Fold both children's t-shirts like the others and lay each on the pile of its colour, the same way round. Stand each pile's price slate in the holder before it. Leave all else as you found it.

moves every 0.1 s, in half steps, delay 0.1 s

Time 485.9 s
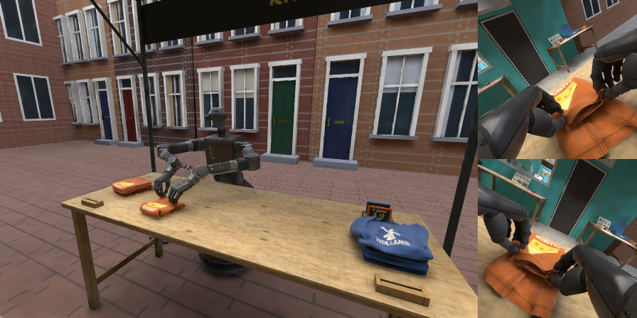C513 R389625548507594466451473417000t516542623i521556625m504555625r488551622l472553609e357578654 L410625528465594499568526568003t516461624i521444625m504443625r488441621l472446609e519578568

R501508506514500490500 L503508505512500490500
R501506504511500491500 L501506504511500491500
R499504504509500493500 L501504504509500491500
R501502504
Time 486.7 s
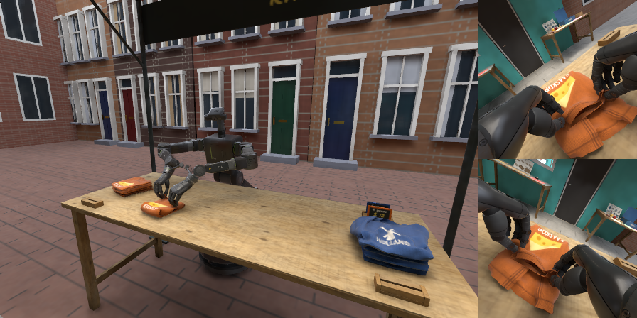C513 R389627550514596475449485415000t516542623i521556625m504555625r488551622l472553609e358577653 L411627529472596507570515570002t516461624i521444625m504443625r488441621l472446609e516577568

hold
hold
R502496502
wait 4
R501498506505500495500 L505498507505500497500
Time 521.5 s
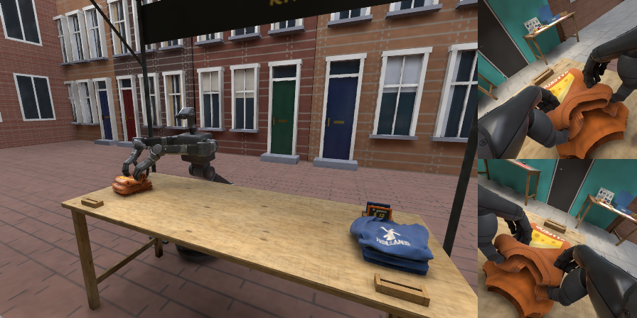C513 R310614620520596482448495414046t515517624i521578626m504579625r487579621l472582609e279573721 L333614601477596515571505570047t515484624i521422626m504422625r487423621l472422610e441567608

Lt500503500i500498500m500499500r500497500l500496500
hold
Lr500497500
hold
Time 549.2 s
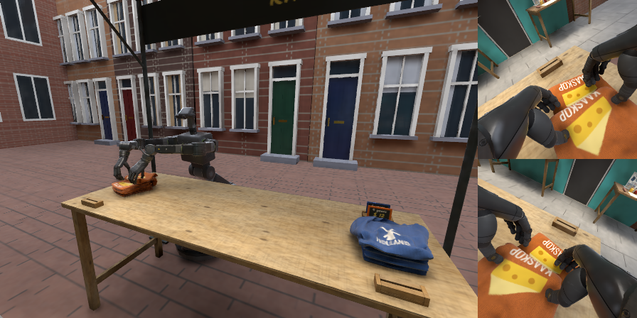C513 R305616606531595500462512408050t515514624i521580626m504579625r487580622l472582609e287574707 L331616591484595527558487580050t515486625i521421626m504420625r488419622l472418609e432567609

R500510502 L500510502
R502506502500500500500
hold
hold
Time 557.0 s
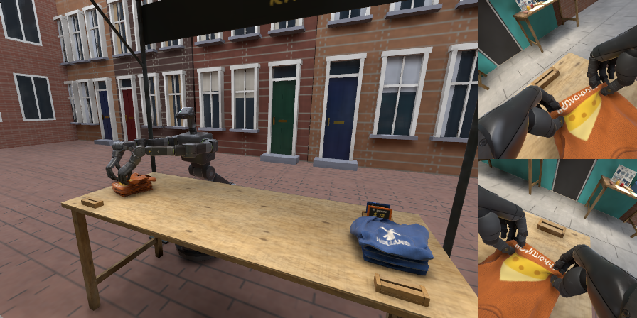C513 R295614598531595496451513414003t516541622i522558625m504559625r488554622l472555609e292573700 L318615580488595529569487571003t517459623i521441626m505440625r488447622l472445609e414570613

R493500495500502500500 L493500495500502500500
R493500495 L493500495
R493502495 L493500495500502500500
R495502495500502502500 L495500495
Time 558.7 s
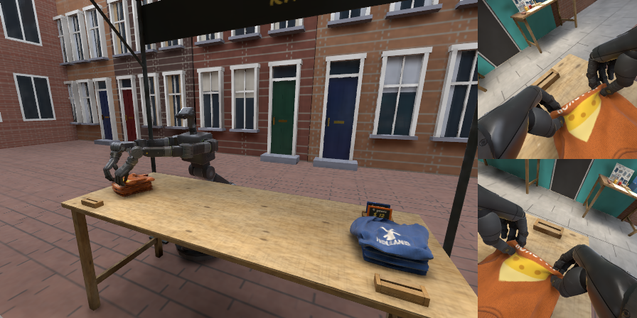C513 R292615596531595496449513415003t516541622i522558625m504559625r488554622l472555609e294574698 L315616578489595529570487570003t517459623i521441626m505440625r488447622l472445609e409571615

R502500502498500500500t501511496 L504498503498502502500
R503500505496500501500t500507498i499494498m500497499r500502500l500502500 L504498503495502503500t500493497i500507497m500503499r500498500l500498500
R501500504495500503500t500495501i499502500m500502500r500508500l500507500 L504500503494500503500t499505500i500499499m500498500r500491500l500493500
R502500502495500503500t499492502i500503500e495498505 L501500504495500503500t498508501m500499500r500492500l501493500
R502498502495500503500t499485502i500509500m500508500r500511500l500511500 L502498502495500503500t498514502i500492500m500493500r500489500l500489500
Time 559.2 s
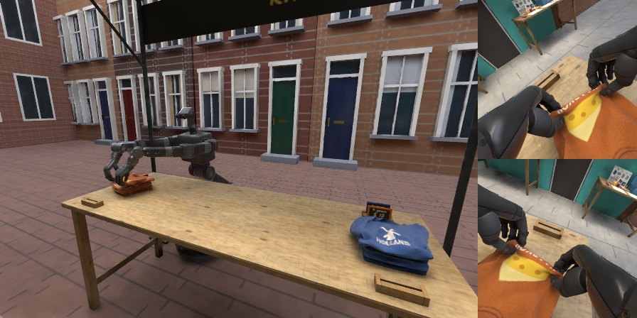C513 R292616596529595493449510415008t516537623i521560625m504561625r488560622l472561609e293574699 L316616578487596526571491570008t516463623i521440625m504439625r488440621l472439609e412571614

R501496504495500503500t499491501i500504500m500502500r500503500l500504500 L502496502495500503500t499510502i500495501m499497500r500496500l500495500
R502492502495500503500t500488500i500506500m500506500r500506500l500507500 L501492504495500503500t499514501i500492501m500493500r500493500l500492500
R500490502495500503500t500497500i500501500m500501500r500502500l500502500 L502490502495500503500t500504500i500498500m500498500r500498500l500497500
R500486502t500494500i500506500m500507500r500507500l500507500 L500486500t500506500i500494500m500493500r500493500l500493500e498490502
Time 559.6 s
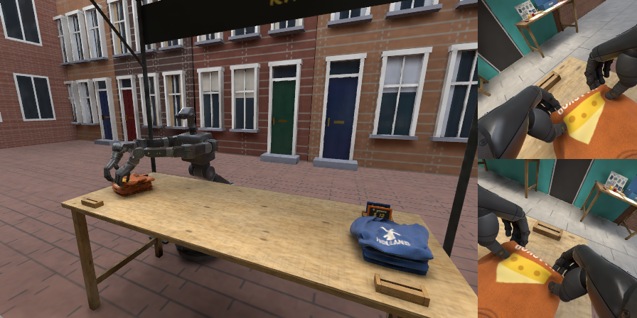C513 R292615596527596491449507414025t515526624i521566625m504566625r488566622l472568609e292573701 L315615578485596524571494570027t515475625i521433626m504433625r488433622l472431610e414571613

R500482502496500501500t500499500i500503500m500503500r500503500l500503500 L500482500497500504500t500499500i500499500m500499500r500498500l500498500
R502474502495500503500t500494500i500508500m500507500r500508500l501508500 L500474502495500503500t500505500i500494500m500494500r500493500l500493500
R502468502495500503500t500499500i500502500m500502500r500502500l501502500 L503468505495500503500t500501500i500498500m500498500r500498500l500498500
R505458505495500503500t500494500i500506500m500506500r500507500l500507500 L505458507495500503500t500507500i500493500m500493500r500493500l500493500
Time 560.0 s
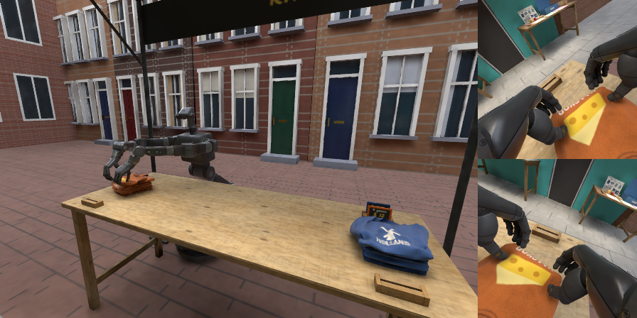C513 R292611595525596488449503414037t515521624i521573625m504573625r488573622l473575609e291572702 L315611577483596521571498570036t514479625i521428626m504428625r488427622l472425610e415568613

R507452509495500503500t500498500i500501500m500502500r500502500l500502500 L509450509495500503500t501501500i500498500m500499500r500499500l500499500
R514444516495500503500t500493500i500507500m500507500r500507500l500507500 L514446516t501506500i500494500m500494500r500494500l500494500
R517442525t500490500i500509500m500509500r500509500l501506500e489468519 L519442525497500504500t500509500i500491500m500491500r500491500l501494500
R524442532497500504500 L524442532495500503500
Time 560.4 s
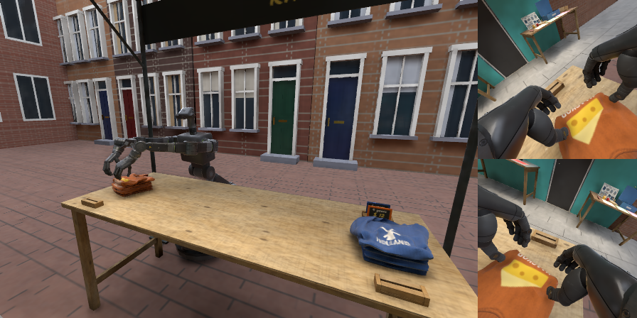C513 R294601598523596485448499414050t515515624i521579626m504580626r487580622l473582610e289567705 L317601580480596519571501570048t515485625i521421626m504421625r488421622l472419610e420563612

R529444538495500503500l500505500 L529444538495500503500t500506500l500495499
R534452543 L534452543l500496499e543470496
R536460547498500502500 L536460545498500502500l500497500
R536468545498500502500 L536468545498500502500
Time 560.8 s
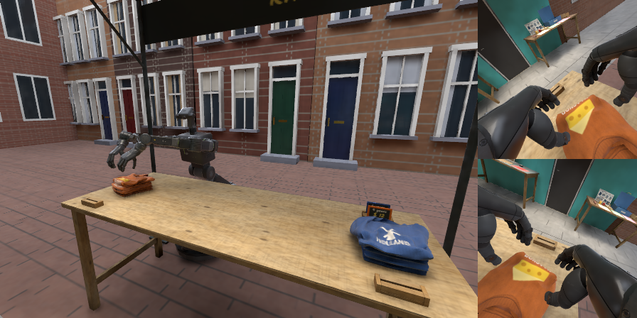C513 R300592605522596483448496415060t514509624i521584625m504584625r487585622l473587610e285561712 L323592587479596516571504570059t515490625i521416626m504416625r488416622l472414609e429557611

R534478543 L534478545
R527484536 L529484536
R522490529 L522490529
R514494516 L512494516
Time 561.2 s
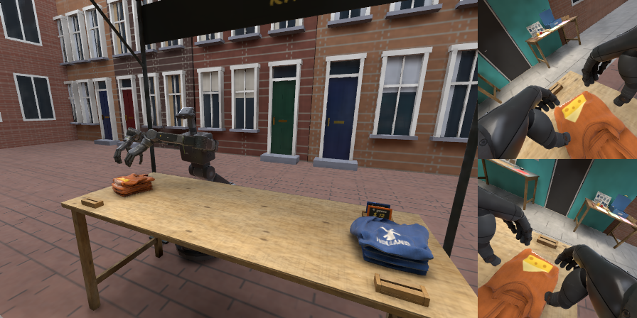C513 R306588613521596482448495415060t514509624i521584625m504584625r487585622l473587610e282560717 L329588595478596515571505571059t515491625i521416626m504416625r488416622l473413609e436555610

R507496507 L505496509
hold
hold
hold
R503506506t501503500i500499500m500499500r500497500l500497500 L503506505t500499500r500503500l500503500
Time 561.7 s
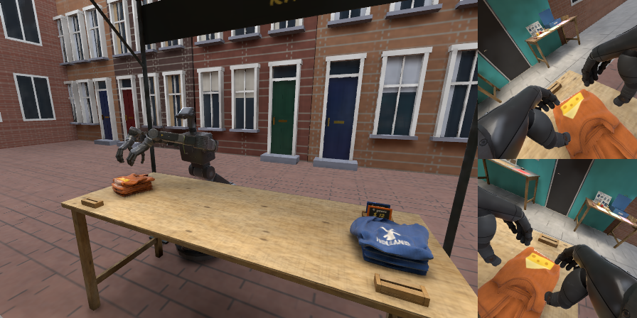C513 R307587614521596482448495415060t514509624i521584625m504584625r487585622l473587610e282559717 L330587596478596515571505570059t515491625i521416626m504416625r488416622l473413609e437555610

R507516509t501508500i500497500m500498500r500494500l500494500 L507516509t500495500i500502500m500501500r500506500l500506500
R509526511t500506500i500495500m500495500r500495500l500497500 L509526511t500498500m500502500r500502500l500501500
R510530512t500505500i500493500m500492500r500495500l500496499 L510528512t500494500i500507500m500508500r500505500l500504500e510506497
R510534514t500504500m500495500r500495500e495508505 L510534512t500491500i500511500m500511500r500505500
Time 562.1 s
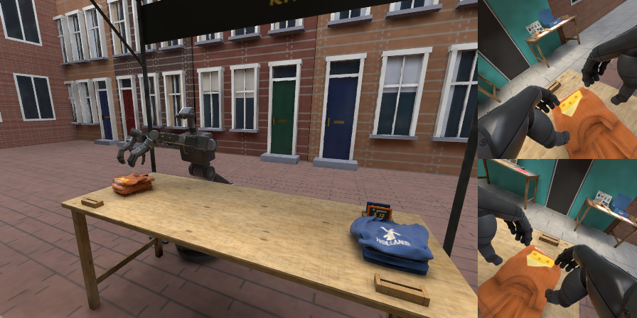C513 R308591616521596482448495415050t515515624i521580625m504581625r488580622l473582610e281562718 L331591598478596515571505570055t515488625i521418626m504417625r488419622l473416610e439557610

R510536514502498500500t500506500i500493500m500493500r500493500l500495500e495510507 L510536512t500495500i500502500m500501500r500504500l500505500
R509534511t500509500m500495500l500494500 L509536511t500500499i500502500m500501500l500499499
R507540511t500505500i500495500m500493500r500495500l500492500 L509540509t500497500i500505500m500505500r500506500l500504500
R507542509t500503500i500495500m500495500r500495500l500495500 L507540509t500491500i500509500m500512500r500511500l500509500
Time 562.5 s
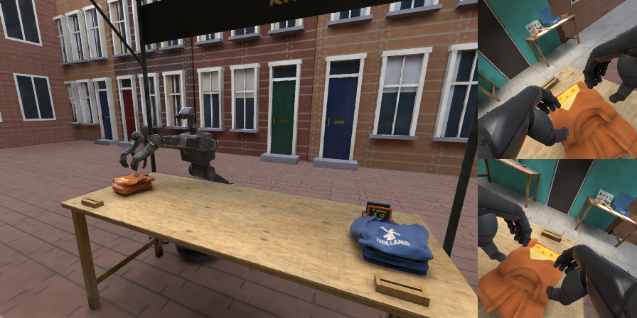C513 R310600618521596483449496414034t515523624i521572625m504572625r488572622l473574609e280565720 L333600600478596515571505571043t515482624i521425626m504424625r488425622l473420609e441559609

R505538507t500503500i500495500m500495500r500495500l500495500 L507538509t500498500i500502500m500500499r500505500l500508500
R507536507t500504500i500495500m500495500r500495500l500495500 L505536507t500492499i500505499m500501500r500505500l500508500
R505532507t500504500i500495500m500495500r500495500l500495500 L505534505t500497500i500506500m500504500r500503500l500501500
R503528506t500504500i500495500m500494500r500495500l500495500 L503528505t500491500i500506500m500509500r500505500l500505500
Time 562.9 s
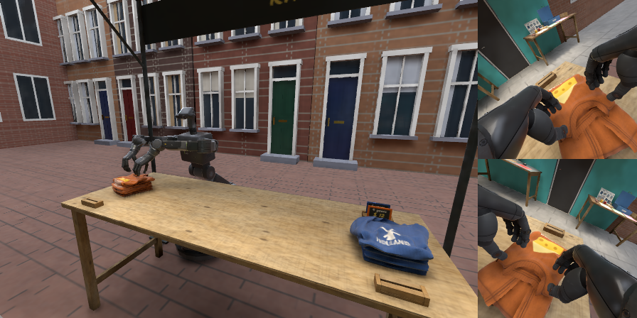C513 R311607619521596483449496414025t515526624i521567626m504566626r488566622l472568609e279569721 L334607601478596515571505570031t515475624i521431625m504428625r488432622l472430609e442563608

R501524504t500504500i500495500m500496500 L503522505t500497500i500505500m500505500r500505500l500505500
R502514502t500505500i500497500 L501514504t500496500i500504500m500505500
Rt500505499i500497499m500498499r500494500l500494500 Li500502500m500501500l500503500
Rt500502500i500499500m500500499r500499500l500499500 Lt500493498i500504499m500502499r500504500l500505500
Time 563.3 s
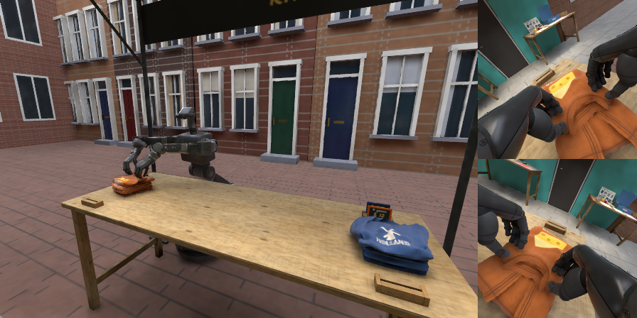C513 R311612619521596483449496414015t515531624i521561626m504561626r488562622l472564609e279571721 L334612601478596515571505570018t515470624i521438626m504437625r488438622l472435609e442565608

Ri500501500 Lt499500500i500501500m500501500r500501500l500501500
Ri500501500m500501500 Lt500495499i500504499m500502500r500505500l500505500
Lt500502501i500499500r500498500l500498500
Rm500500501r500501500l500501500 Lt500497499i500502499r500503500l500503500
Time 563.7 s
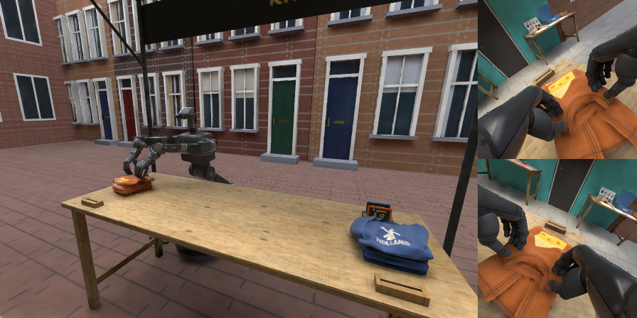C513 R311612619521596483449496414014t515532624i521561625m504561625r488561622l472563609e279571721 L334612601478596515571505570011t515466624i521441625m504439625r488441622l472438610e442565608

R500496502 Lt500502501i500497501r500497500l500497500
hold
hold
R500498502
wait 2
R502500502
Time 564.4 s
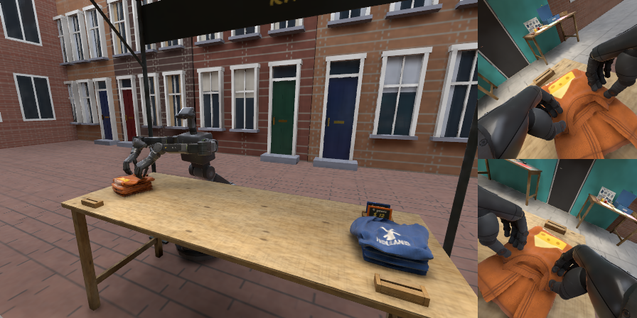C513 R311612619521596483449496414014t515532624i521561625m504561626r488562622l472564609e279571721 L334612601478596515571505570014t515468625i521438626m504439625r488439622l472436610e442565608

R502502502 L502502500
R502506502 L502506500
R500506500 L502506500
R500506500 L500506502
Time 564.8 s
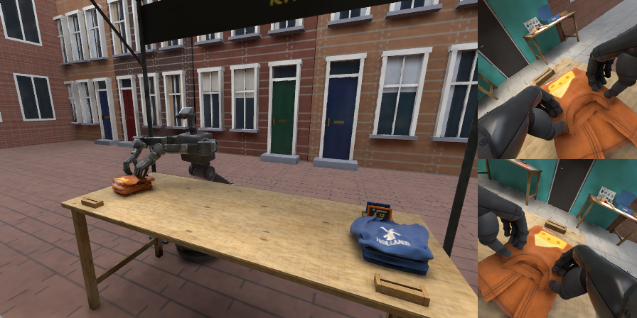C513 R311613619521596483449496414014t515532624i521561625m504561626r488562622l472564609e279571721 L334613601478596516571505570014t515468625i521438626m504439625r488439622l472436610e442566608

R502506502 L500506502
R502506502 L500506502
R502506502 L502504502
R502506502 L502506502
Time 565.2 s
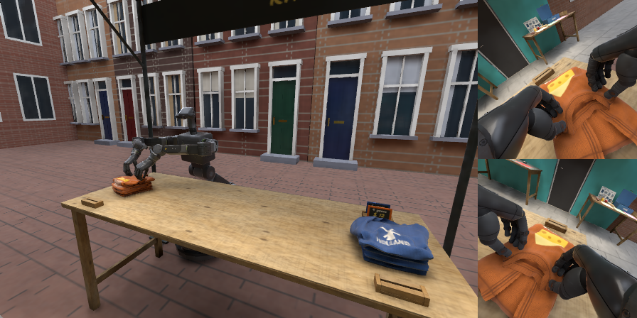C513 R311615619521596483449496414014t515532624i521561625m504561626r488562622l472564609e279572721 L334615601478596515571505570014t515468625i521438626m504439625r488439622l472436610e442566608

R502506502498502500500e500498498 L502506502
R500506502 L502506502e498500500
R500504500 L500504502e498500500
R502504502 L500504502e498502500
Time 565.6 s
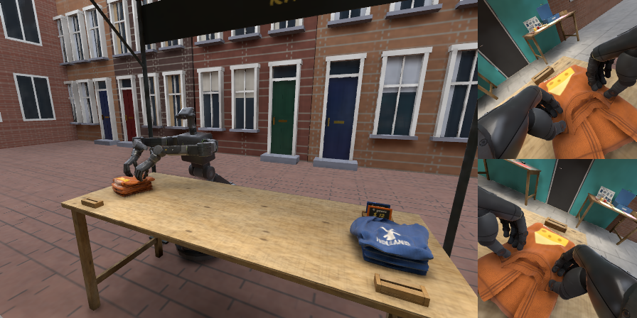C513 R311616619521596482448495415014t515532624i521561625m504561626r488562622l472564609e279572721 L334616601478596515571505570014t515468625i521438626m504439625r488439622l472436610e442567608

R502506502 L500508502e496504499
R502506502 L502506502
R502508502 L502506502m500499501
R502498502 L500498502r500499500
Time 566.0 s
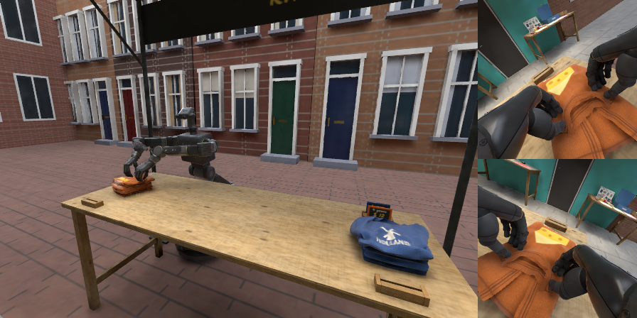C513 R311617619521596482448495415014t515532624i521561625m504561625r488562622l472564609e279573721 L334617601478596515571505570014t515467624i521438626m504439625r488439622l472436610e442567608

Rm500501500
hold
L502500502
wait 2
Lm500499500
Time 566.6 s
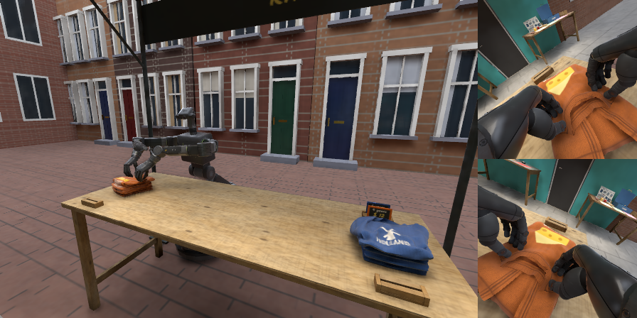C513 R311617619521596482448495415014t515532624i521561625m504562625r488562622l472564609e279573721 L334617601478596515571505570014t515468625i521438626m504439625r488438622l472436610e442567608

L502498502r499499500
R503498505 L503498505502500500500
R505498507 L507498509m500499500
R507498509 L507498509
R509498509 L507498511
R509498509502500502500 L507498511
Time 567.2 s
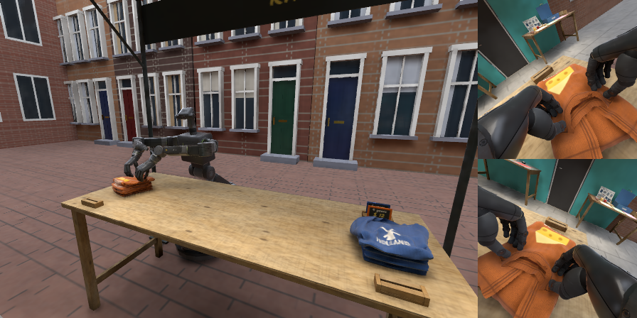C513 R312617621521596482448495415014t515532624i521561625m504562625r488562622l472564609e278573722 L335617602478596516571504571015t515468625i521438626m504438625r487437622l472436610e443567608

R507498509m500499501 L507498511r501501500
R509496509500498500500 L507498509i500501499
R507498509 L507498509m500501500
R505498507 L505498507
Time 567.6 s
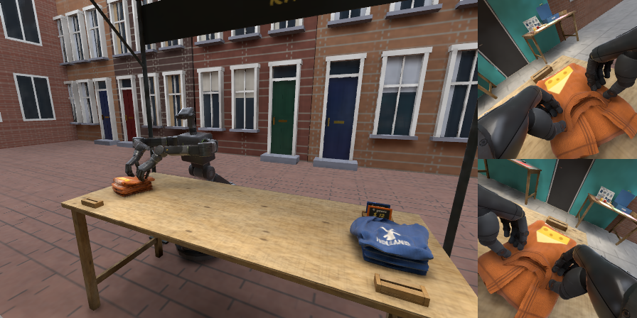C513 R313616622520596482449495414014t515532624i521561625m504562626r488562622l472564609e278572722 L336617604478596516571505570014t515468625i521439625m504437625r488438622l472436610e444567608

Rm500499499
Lm500501500
Lr500501500
Rm500499499
R501498504 L501498504m500501500
R503500506 L505500507
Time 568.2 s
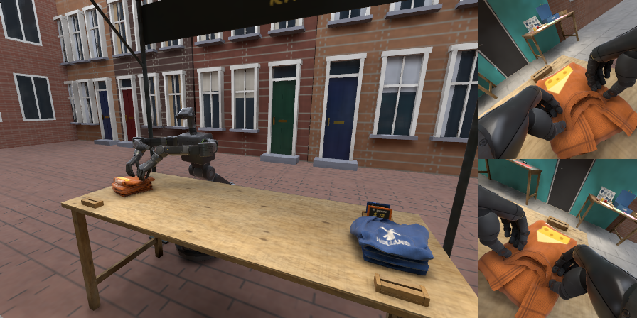C513 R314616623520596483449495414014t515532624i521561625m504561625r488562622l472564609e278573722 L337617605478596516571504570014t515468625i521439625m504438625r488438622l472436610e444567608

R505500509 L507500507
R507500509 L507500507500500498500
R507500509m500500501 L507500509
R505500509 L507500511
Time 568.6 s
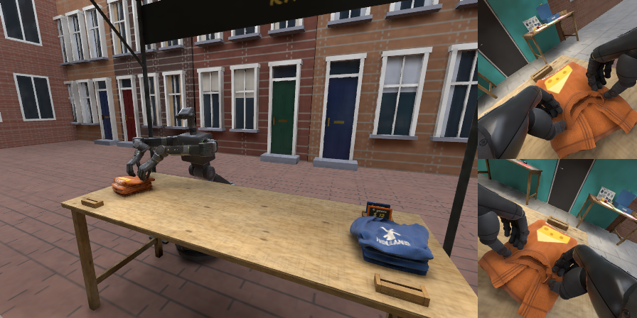C513 R315617624520596482449495414014t515532624i521561625m504561625r488562622l472564609e278573723 L338617606479596516571504570014t515467625i521439625m504439626r488438622l472436610e445567608

R505498509502500498500 L507500509m499501500
R507498509 L507500509502500498500
R507500509 L507500509
R507500509 L507500509
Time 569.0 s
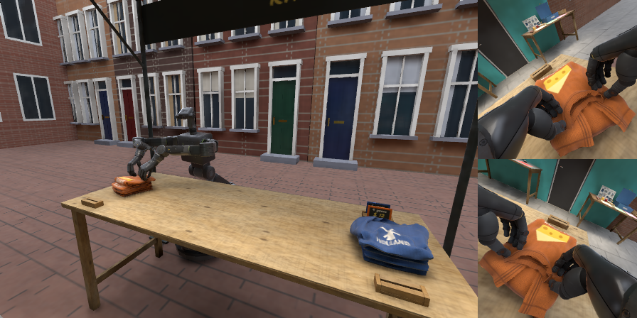C513 R315617625521596483449496414014t515532624i521561625m504561626r488562622l472564609e277573724 L339617607479596517571503570014t515467624i521439625m503439626r488438622l472436610e446567608

R507500509502500498500 L507500509
R509500509 L507500509502500498500m501501499
R509500509 L507500509t499501500
R509500509m500500499 L507500509t500501500
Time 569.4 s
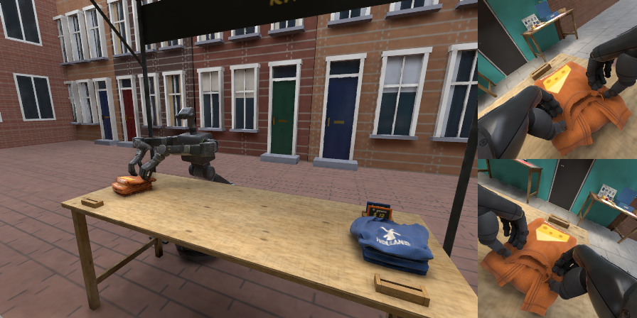C513 R317617627522596484449497414014t515532624i521561625m504562626r488562622l472564609e277573724 L340617609480596518571502570014t515467624i521439625m504439625r488438622l472436610e446567608

R507500509502500498500 L507500511502500498500i500500501r499500499
R507500509 L507500511
R505498507m500499500 L507500509
hold
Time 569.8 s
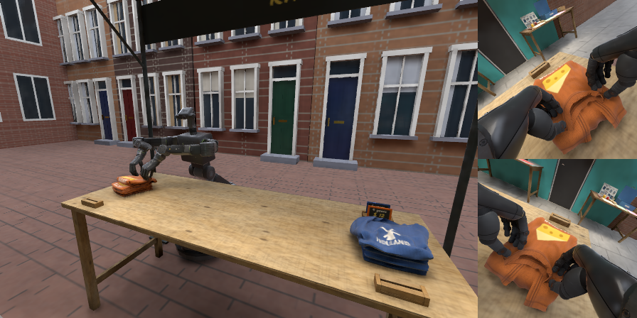C513 R318617628522596485449499414014t515532624i521561625m504562625r488562622l472564609e277573724 L341617610481596518571501570015t515468624i521439626m504439625r487438621l472436610e447567608

Lm500501500
R502500502 Lr501501501
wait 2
R502488502500500498500 L500488502
R502476502t500499500i500501500r500501500l500501500 L500476502i500499499r500499500l500499500
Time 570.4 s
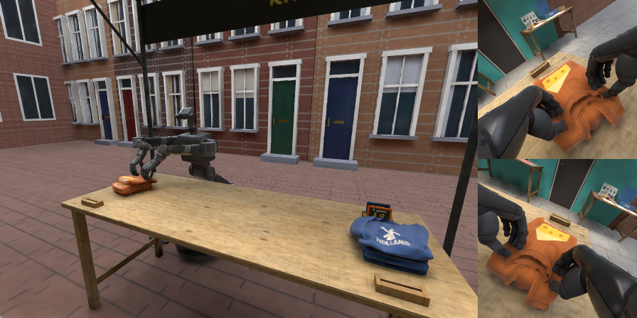C513 R318617629523596485449499414014t515532624i521561625m504562625r488562622l472564609e277573724 L341616610481596519571501570015t515468624i521439626m504439625r488438622l472436610e447567608

R500464500e503478496 L498464500m500500501
R499460496500502498500t500497500i500503500m500503500r500503500l500503500 L496460497502498500500t500502500i500497500m500497500r500497500l500498500e494476503
R493456489502502498500 L491458489t500503500m500496500r500497500l500497500
R484454482502500498500m500504500 L484456482504500499500
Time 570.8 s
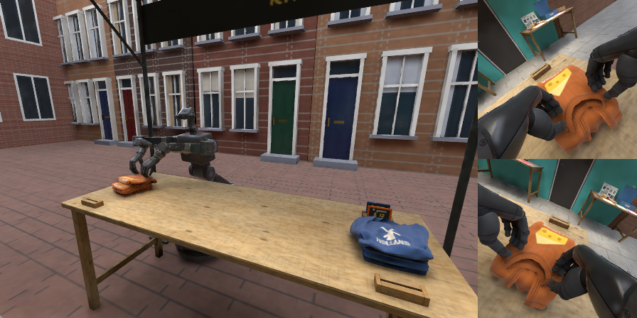C513 R318610628524596485448500415017t515531624i521563625m504562625r488564622l472566609e278568724 L341610610481596519571500571017t515469624i521437625m504438625r488436622l472435610e446562608

R479460475505500497500t500496500i500504500m500504500r500503500l500503500 L479460475t500504500i500496500m500496500r500496500l500496500
R474466470505500497500t500497500i500502500 L476464470505500497500t500502500i500498500m500498500r500498500l500498500
R472472466505500497500t500494500i500506500m500505500r500506500l500506500 L473470464505500497500t500506500i500494500m500494500r500494500l500494500
R469476463505500497500t500498500i500502500m500502500r500502500l500502500 L471474462505500497500t500502500i500498500m500498500r500498500l501498500
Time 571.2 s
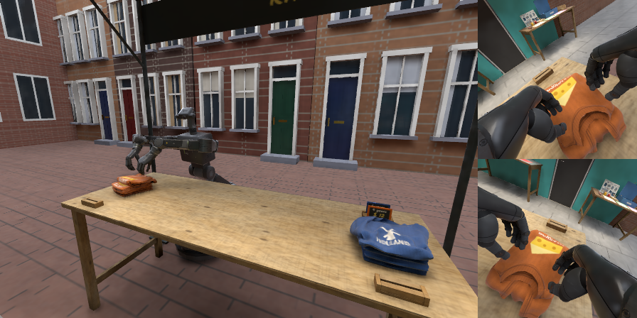C513 R313603622526596489448504415025t515527624i521567625m504567625r487567622l472569609e280565720 L336603604483596522571496571024t515473624i521434625m504433625r488433622l472431610e441560609

R467480459505500497500t500494500i500507500m500506500r500506500l500506500 L469482461505500497500t500507500i500493500m500494500r500494500l501494500
R467486459503500496500t500498500i500502500m500502500r500502500l500502500 L467486459505500497500t500502500i500498500m500499500r500499500l500499500
R469492461503500496500t500494500i500505500m500505500r500505500l500505500 L467492461503500496500t500506500i500494500m500495500r500495500l500495500
R471496464505500497500t500498500i500501500m500502500r500502500l500502500 L471496464503500496500t500502500i500499500m500498500r500499500l500498500e453500507
